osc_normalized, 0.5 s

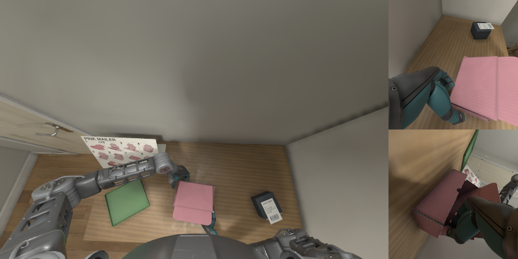R 69 -92 95, 91 -33 -24, 34 94 -3, 0, tips 16 33 123, 21 45 124, 7 46 123, -12 57 119. L 200 81 162, -61 16 -78, -40 78 48, 68, tips 15 -5 124, 21 -88 125, 4 -88 125, -13 -89 122. Base. Head 0 69. Camera 216 0 950, 36 0 -93, 0 -100 0

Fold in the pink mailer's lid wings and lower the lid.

[0.000, 0.000, 0.000, 0.000, 0.000, 0.000, 1.00, 0.000, 0.000, 0.000, 0.000, 0.000, 0.000, 0.000, 0.000, 0.000, 0.000, 0.000, 0.000, -0.005, -0.277, -0.336, -0.030, 0.193, 0.071, -0.41, 0.000, 0.000, 0.000, 0.000, 0.000, 0.000, 0.000, 0.000, 0.000, 0.000, 0.000, 0.000, 0.000, 0.000, 0.000, 0.000, 0.000]
